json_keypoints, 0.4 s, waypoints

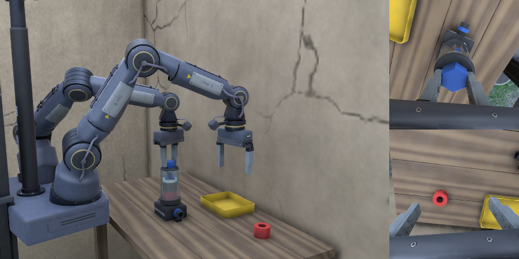R 451 -469 239, 0 0 -100, 0 100 0, 110. L 411 -182 204, 0 0 -100, -100 -9 0, 37. Base. Camera -491 -1358 589, 65 74 -18, 75 -66 -1
{"right": {"points": [451.7, -469.0, 358.9, 451.5, -534.0, 238.9, 451.4, -404.0, 238.9]}, "left": {"points": [410.9, -182.4, 324.0, 382.7, -184.6, 203.9, 439.9, -179.3, 204.1]}, "base": [0.0, 0.0, 0.000]}

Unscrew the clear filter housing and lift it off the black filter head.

{"right": {"points": [451.9, -469.3, 358.2, 451.8, -534.3, 238.2, 451.7, -404.3, 238.2]}, "left": {"points": [411.4, -184.0, 323.6, 378.9, -202.2, 203.8, 442.7, -166.1, 203.5]}, "base": [0.0, 0.1, 0.000]}
